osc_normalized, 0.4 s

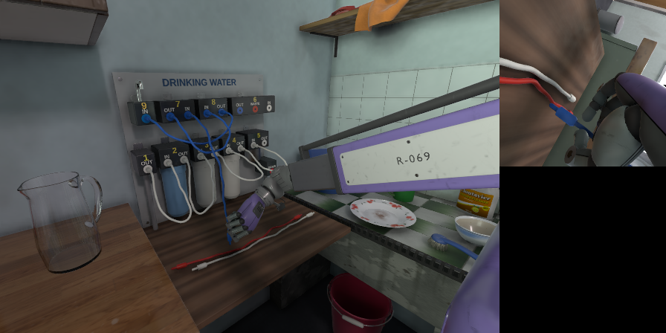R 662 74 71, 67 59 -46, -73 64 -23, 0, tips 18 34 103, 19 61 104, 6 36 86, -9 31 78, -18 32 70. Base. Camera 128 370 462, 77 -56 -31, -60 -80 -3

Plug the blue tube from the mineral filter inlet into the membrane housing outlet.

[0.022, 0.015, -0.013, 0.000, 0.000, 0.000, 0.95, -0.003, 0.021, 0.003, 0.001, 0.003, -0.004, 0.000, -0.004, 0.005, 0.000, -0.001, -0.003, -0.001, -0.001, 0.000, 0.000, 0.000, 0.000]
